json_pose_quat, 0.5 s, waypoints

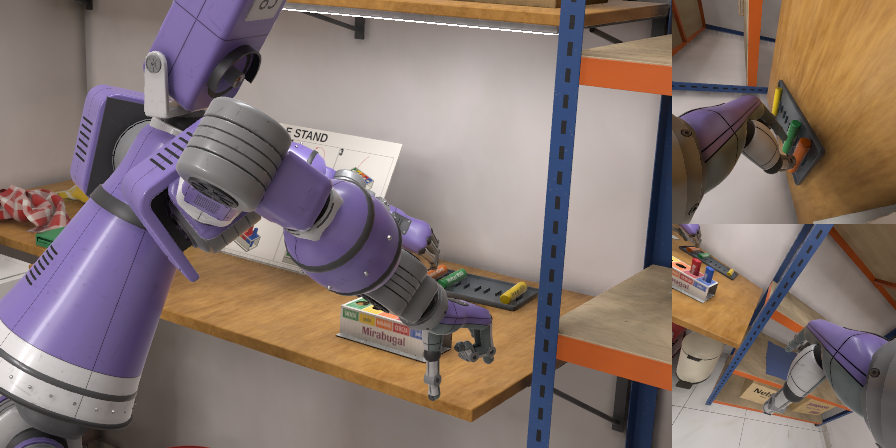R 354 -352 978, 24 6 -97, 93 26 25, 61, tips 15 -5 125, 15 98 125, 6 44 74, -10 40 66. L 650 292 905, 60 37 -71, -53 85 0, 15, tips 15 -26 124, 16 -68 126, 6 -44 74, -10 -40 66. Base. Camera -376 -1534 1561, 40 88 -27, 91 -41 2
{"right": {"position": [0.354, -0.352, 0.978], "rotation": [0.075, 0.601, 0.789, 0.098], "gripper": 0.061, "thumb": [0.015, -0.005, 0.125], "index": [0.015, 0.098, 0.125], "middle": [0.006, 0.044, 0.074], "ring": [-0.010, 0.040, 0.066]}, "left": {"position": [0.650, 0.292, 0.905], "rotation": [0.368, -0.255, 0.888, 0.103], "gripper": 0.015, "thumb": [0.015, -0.026, 0.124], "index": [0.016, -0.068, 0.126], "middle": [0.006, -0.044, 0.074], "ring": [-0.010, -0.040, 0.066]}, "base": [0.000, 0.000, 0.000]}

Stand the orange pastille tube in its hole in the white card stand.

{"right": {"position": [0.354, -0.351, 0.978], "thumb": [0.015, -0.005, 0.124], "ring": [-0.010, 0.040, 0.065]}, "left": {"position": [0.657, 0.296, 0.873], "index": [0.015, -0.067, 0.125]}}
